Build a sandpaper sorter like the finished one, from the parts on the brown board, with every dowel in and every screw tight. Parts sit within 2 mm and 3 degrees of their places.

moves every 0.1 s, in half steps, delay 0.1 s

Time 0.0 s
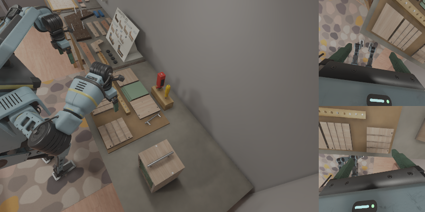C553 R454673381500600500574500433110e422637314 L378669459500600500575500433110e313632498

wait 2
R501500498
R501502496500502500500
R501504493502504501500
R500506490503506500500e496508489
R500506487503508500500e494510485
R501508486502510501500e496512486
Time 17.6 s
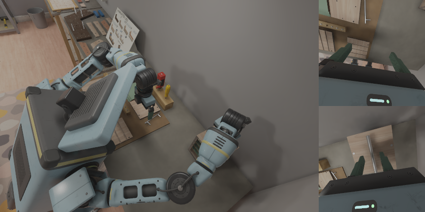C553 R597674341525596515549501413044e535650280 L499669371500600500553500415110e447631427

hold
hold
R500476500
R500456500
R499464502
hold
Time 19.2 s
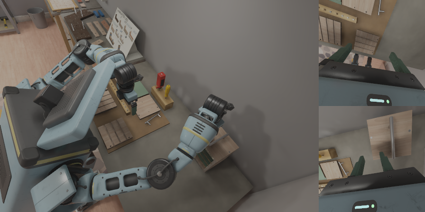C553 R575668354523596517555501417044e516647292 L474669377500600500559500419110e419631428

B462522522
B473516516
B486508508
hold
hold
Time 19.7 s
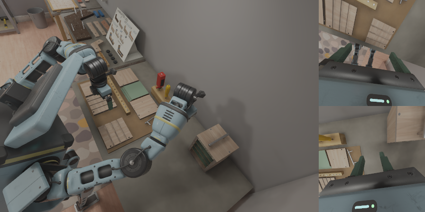C553 R550667365523596518561501421044e496647298 L448669381500600500565500424110e390631428

hold
hold
hold
hold
hold
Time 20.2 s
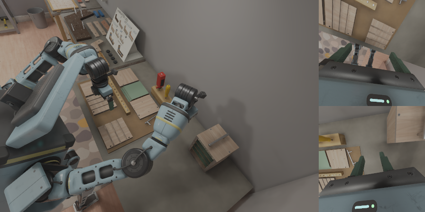C553 R551668365522596519561501421044e497647298 L449669381500600500565500424110e391631428

R467516522501502498476 L486508530
R434532544 L472516560
R420538554501502498500 L468522574
R420538554501502498500 L469520573
R422540552501502498500e501510511 L470520569e454518545
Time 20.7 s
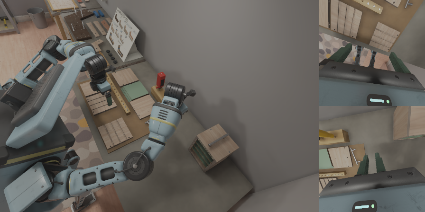C553 R540673373524595519560501420020e498650297 L445672391500600500565500424110e384635436

R422538552501502498500e499506517 L470520569e452516541
R422538552501502498500e498508524 L469520570e450518539
R422538552501502498500e495508532 L468520572
R422538552503502497500 L471520571
R423538551 L469520570
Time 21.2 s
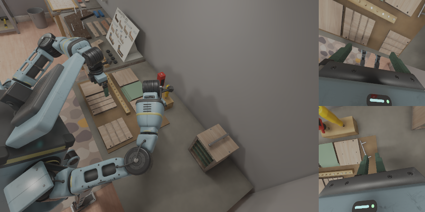C553 R517685389527594520558500418020e497653305 L436678412500600500565500424110e368642450

R424536552501502498500 L469518570
R423538554501504498500 L469520570e449518525
R422538552 L469520570
R423538551503502497500 L469520570
R423538551e473508558 L469520570
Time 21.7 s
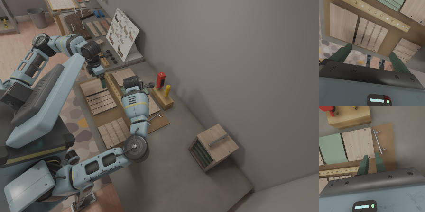C553 R498694402529594520556500417020e494656316 L429683430500600500565500424110e358646455

R422538552501502498500e468508562 L471520571
R422536552501502498500e464510564 L469520570
R423538554503502497500e462512559 L469520570
R423536554503502497500 L469518570
R424540549501502498500 L469520570
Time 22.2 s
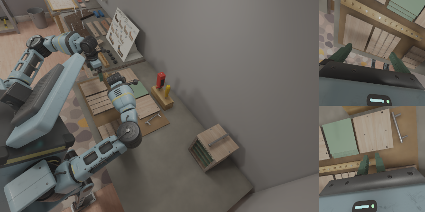C553 R477704416532592521554500416020e485658332 L420688449500600500565500424110e346652459

R434542544501502498500 L472518567
R448544535501502498500 L476516558e475508503
R470530522 L485510537
R484514510 L492506519
R495504503 L498502506
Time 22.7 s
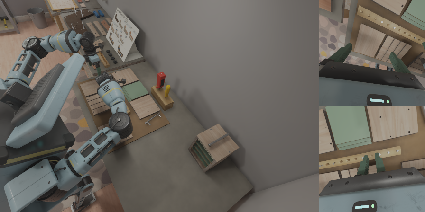C553 R461715427534592521553500415020e474664346 L414693465500600500565500424110e338656461

hold
R500500500501500498500
hold
hold
hold
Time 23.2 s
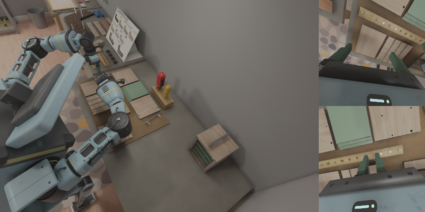C553 R460715427535591522553500415020e474664346 L413693466500600500565500424110e338656461

hold
R503516503500502500500
R506532505
R505534504499502502500
R503524503e499508502
R502520501e499504502
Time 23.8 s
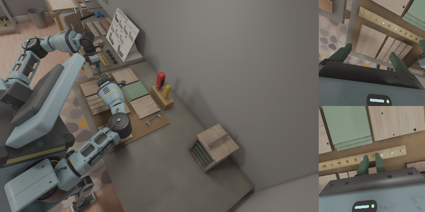C553 R461721428535592521551500414020e474668346 L413693466500600500565500424110e338656461

R500518500
hold
R500504500
hold
R500500500500500500480
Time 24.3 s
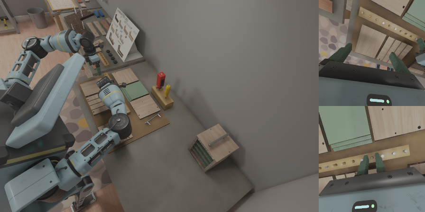C553 R461724428535592521551500414020e474669346 L413693466500600500565500424110e338656461

hold
hold
hold
R500488500
R500468500
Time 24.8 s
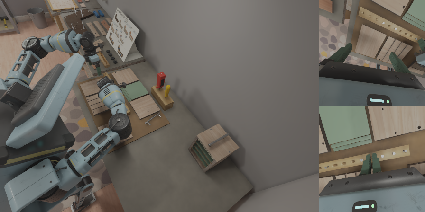C553 R461724428535592521551500414006e474669346 L413693466500600500565500424110e338656461

R521462499
R557476497
R586490495
R597500494
R599504492e527502473
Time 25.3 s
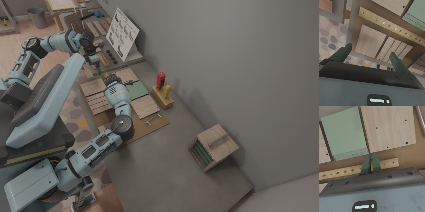C553 R475718427534592521551500414006e477666343 L413693466500600500565500424110e338656461

R599504492e523498475
R599504492
R600504494
R600504494
R600504494
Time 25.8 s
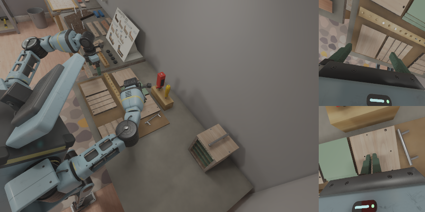C553 R502719425534592520551500414006e483668337 L413693466500600500565500424110e338656461

R592508495
R578516496
R557518497501500498500
R532512498
R513502500
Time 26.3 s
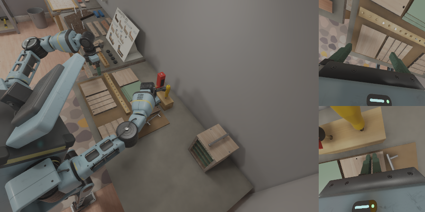C553 R523722423534592521551500414006e482672338 L413693466500600500565500424110e338656461

R504500501
hold
hold
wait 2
R500506497
R499510494
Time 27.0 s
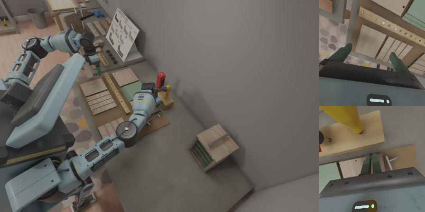C553 R523723423535591521551500414006e482672338 L413693466500600500565500424110e338656461

R501512496
R501510498
R500510500
R500508500
R500506500
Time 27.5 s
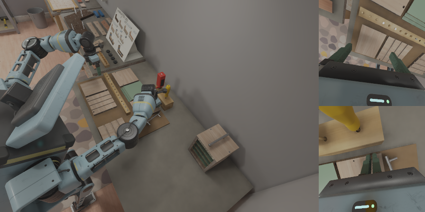C553 R524725423535591521552500414006e483673337 L413693466500600500565500424110e338656461

hold
R500506500
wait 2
R500510500
R500516500
R500520500
R500524500
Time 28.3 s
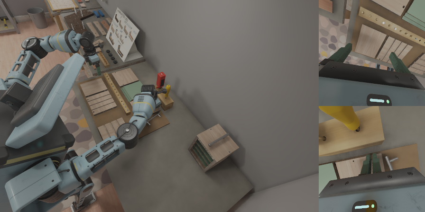C553 R524726423535591521551500414006e483674337 L413693466500600500565500424110e338656461

R500526500
R500530500
hold
hold
R500530500e496506505
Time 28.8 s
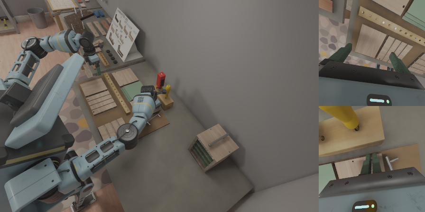C553 R524727423536591522551500414006e483675337 L413693466500600500565500424110e338656461

R500534500
hold
hold
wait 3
R500514500
R500504500497500503514
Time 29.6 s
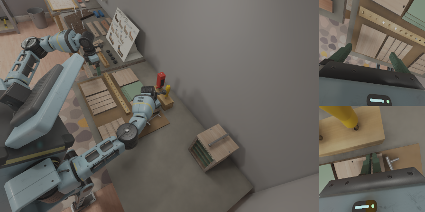C553 R524728423536591522551500414006e483674337 L413693466500600500565500424110e338656461

R500502500
R500498500
hold
R498496499
R500482500
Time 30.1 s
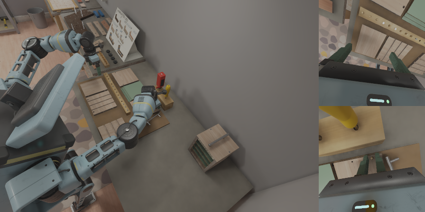C553 R524728423535591521551500414020e483674337 L413693466500600500565500424110e338656461

R498466496 L504504498500502500460
R489460473 L525514485501518493460
R480464445 L549524468504532485460
R474460427e554468415 L565532458505542481460
R467456420e547466410 L572536455505546478460
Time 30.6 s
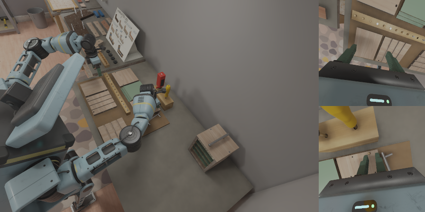C553 R521720417535591521551500414020e488670330 L419696462505600501555498417079e340657461

R465454415e539468413 L575538452506548477460
R465454415e531472417 L576536451506550477470
R465456415e524472419 L576536448506550477500
R465454415 L576538448506550477500
R465454415 L572542453505548478500
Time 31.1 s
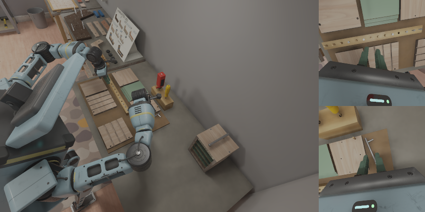C553 R512708395535591521551500414020e498661307 L439706449526596499511496401020e348663461

R465454415 L564548459505546478500e528530497
R469456418 L544540468504534483500
R469458424 L519518487
R477466440 L504504498
R486482466 L499500502500500500500
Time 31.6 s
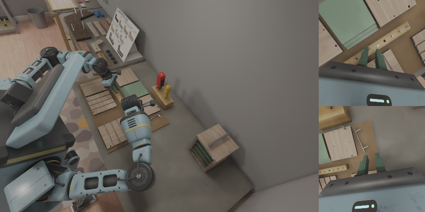C553 R502694372535591522551501414020e501656285 L453715440540591491477500403020e355670460

R494494485
hold
hold
hold
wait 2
L503522500
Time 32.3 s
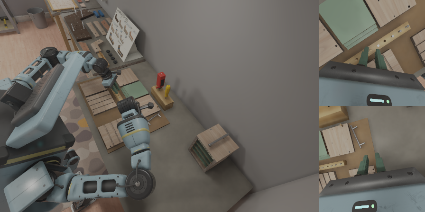C553 R501693369535591521551500414020e501656283 L453715440540591491477500403020e355670460

L504542498498500499500
L503542500
L500528500
L500516500
hold
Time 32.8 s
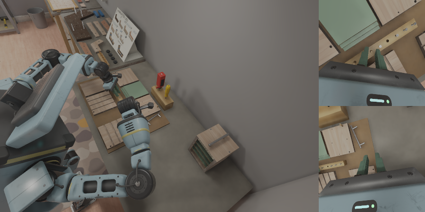C553 R501693369535591521551500414020e501656283 L453723439540591490477500403020e355674460

hold
L500500500500502500480
hold
hold
hold
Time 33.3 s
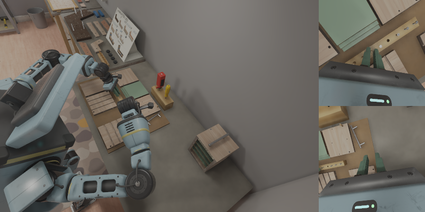C553 R501693369535591521551500414020e501656283 L453724440540591490476500403007e355674460

L500496500
L500478500
R501498498 L502460494
R509492489 L512456466e519470495
R518486478 L526460433
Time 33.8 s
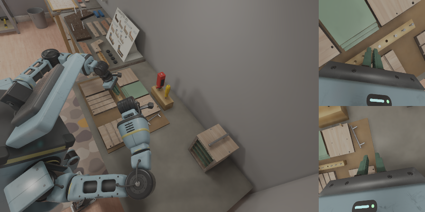C553 R501693369535591521551500414020e501656283 L453719439540591490476500403006e355673460

R523484472e497490469 L532470413
R524482473 L533478408
R523482475 L533484408
R523482475 L534492407
R521482474 L534496404e565486468
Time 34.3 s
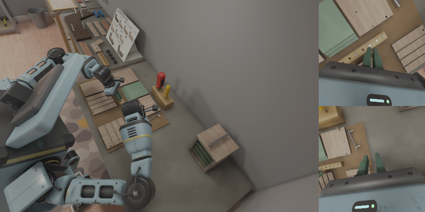C553 R507688361534591521551500414020e500654275 L462712415540591490476500403006e373667454

R521482474 L534498404
R523484475 L534500407
R523484475 L536502405
R523484475 L534506407e564494449
R523482475 L533512406e564492444
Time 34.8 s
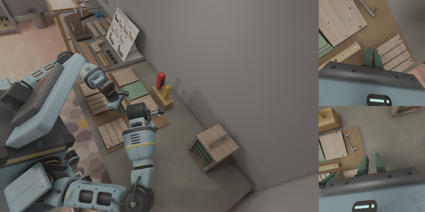C553 R514683354534592521551500414020e499655268 L471712389540591490476500403006e391664442

R521482474 L533520408
R521484474 L532530413
R522484476 L528536425
R519486479 L522540438
R511490486 L514528460
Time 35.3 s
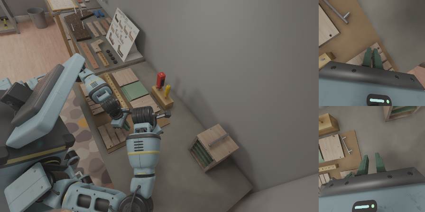C553 R519679347534592521551501414020e498655263 L479719365540591490476500403006e405668427

R505496494 L507514482
R501498498 L501504496
L500502500
hold
hold
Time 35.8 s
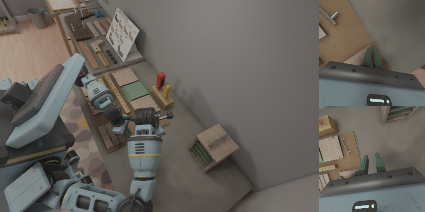C553 R521677346534592521551500414020e498655262 L481722362540591490476499403006e407669425

hold
L496506499
L494510498
L496512499
L497510500
L498510499
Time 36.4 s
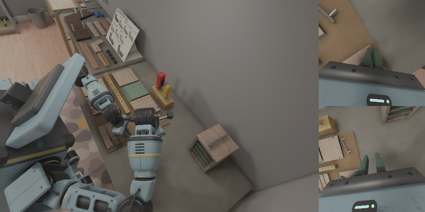C553 R521678346534592521551500414020e498655262 L480724361540591490476499403006e407670425

L500508500
L500506500
hold
hold
L500510500
L500514500e501500498
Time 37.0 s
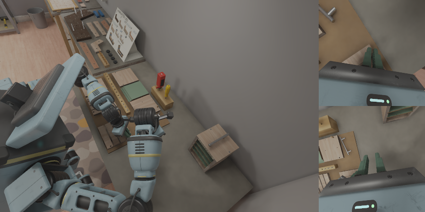C553 R520677346534592521551500414020e498655262 L480725361540591490476499403006e406671425

L500518500
L500520500
L500524500
L500528500
L500530500
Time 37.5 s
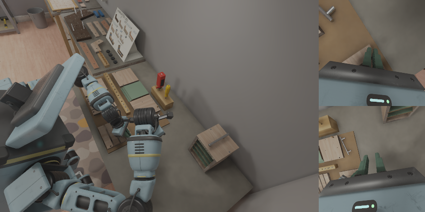C553 R520677346534591521551500414020e498655262 L480726361541591490476500403007e406671425

L500532500
hold
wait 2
L500512500
L500504500500500503514
L500502500500500503500
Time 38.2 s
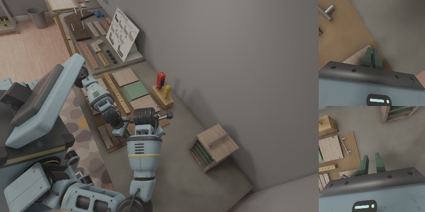C553 R520678346534592521551500414020e498655262 L480728361541591490476500403008e406672425

L500500500
hold
L500496500
L500482500
L498466506
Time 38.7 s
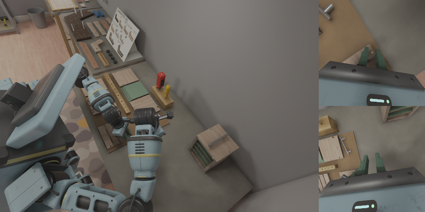C553 R521677346534592521551500414020e498655262 L480728361540591490476499403020e407672425

L484466541502500504500e480478528
Re500496500 L470476579502500507500e460480553
L462480598499500507500e446484564
L461478599501500506500
L463482596502500507500
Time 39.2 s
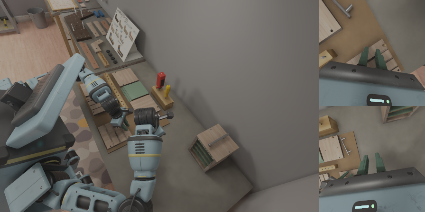C553 R520677346534592521551500414020e498655262 L473720378536593490476499403020e395667438

L463482596501500508500
L462486598501500508500e439488546
L462490598502500507500
L462494598504500508500
L462498601504498508500
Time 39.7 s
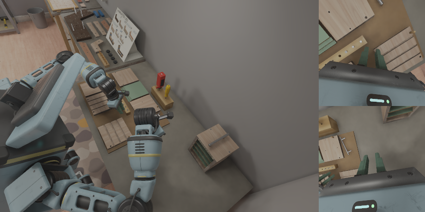C553 R520677346534591521551500414020e498654262 L464716402531595492476499403020e382665449

L462500601502498507500
L462500601501500508500
L462500598501500508500e450498521
L463502596502500507500e452496518
L466510586502500507500e457502514
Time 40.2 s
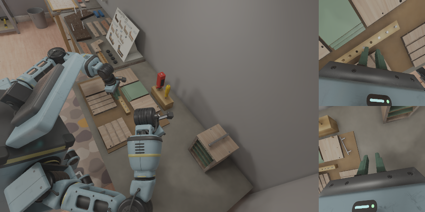C553 R520678346534592521551500414020e498655262 L454716430524597493477499403020e367666457

L472518570
L483516543502500504500
L492508522
hold
hold
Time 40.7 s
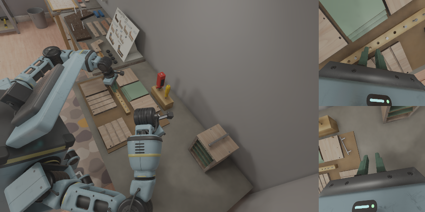C553 R520677346534592521551500414020e498655262 L448719445520598494476499403020e360668459

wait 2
L502500501
hold
L500500500
hold
L500502500
L503514503
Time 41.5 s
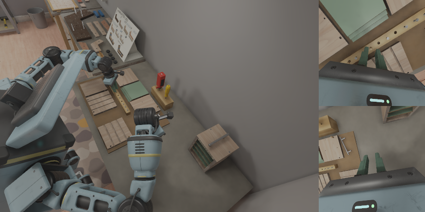C553 R520678346534592521551500414020e498655262 L448719446520598495477500403020e360668459

L506524505
L506526502
L502522501
L500512500501500498500
L500504500
